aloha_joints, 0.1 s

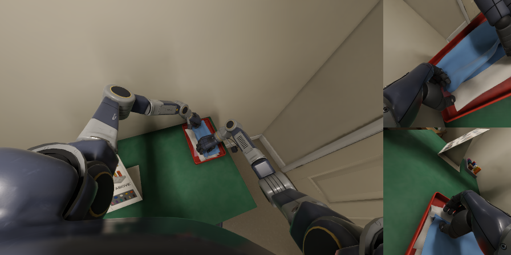R joints 12 34 -50 55 70 -82 -97, 419 1 42, -6 10 -99, -44 89 12, 27, tips 15 26 124, 21 68 125, 4 68 125, -13 69 122, -27 71 109. L joints 19 73 -125 52 -70 27 146, 578 109 42, -2 21 -98, -53 83 18, 30, tips 15 -24 124, 21 -70 125, 4 -69 125, -12 -70 122, -28 -72 110. Torso joints 689. Base. Head 12 56. Camera 104 15 758, 54 12 -83, 21 -98 0
[0.332, 1.273, -2.176, 0.900, -1.220, 0.465, 2.544, 0.31, 0.015, -0.024, 0.124, 0.021, -0.070, 0.125, 0.004, -0.069, 0.125, -0.012, -0.070, 0.122, -0.028, -0.072, 0.110, 0.211, 0.593, -0.866, 0.952, 1.222, -1.434, -1.685, 0.28, 0.015, 0.026, 0.124, 0.021, 0.068, 0.125, 0.004, 0.068, 0.125, -0.013, 0.069, 0.122, -0.027, 0.071, 0.109, 0.689, 0.000, 0.000, 0.000, 0.210, 0.977]

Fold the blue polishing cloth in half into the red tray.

[0.332, 1.273, -2.176, 0.900, -1.220, 0.464, 2.545, 0.31, 0.015, -0.024, 0.125, 0.021, -0.070, 0.126, 0.004, -0.070, 0.125, -0.012, -0.071, 0.122, -0.028, -0.073, 0.109, 0.209, 0.590, -0.855, 0.943, 1.241, -1.435, -1.704, 0.37, 0.015, 0.022, 0.124, 0.021, 0.072, 0.125, 0.004, 0.072, 0.125, -0.013, 0.073, 0.122, -0.027, 0.075, 0.109, 0.689, 0.000, 0.000, 0.000, 0.210, 0.977]
